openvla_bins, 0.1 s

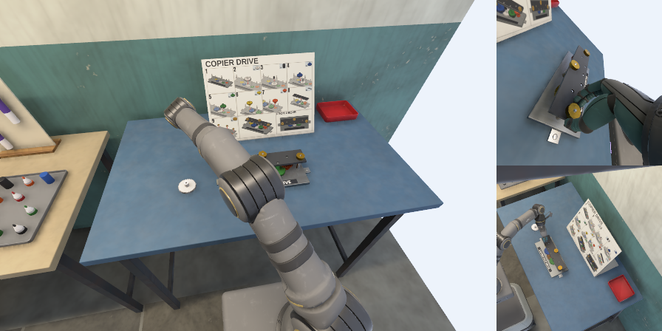R -63 -5 693, 0 69 73, 100 6 -6, 34, tips 13 16 104, 20 63 105, 5 63 105. Base. Head -9 47. Camera 574, 0 -69 -73

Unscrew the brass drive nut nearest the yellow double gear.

128 128 128 128 127 127 90 128 131 128 128 126 128 128 125 128 128 128 128 128 128
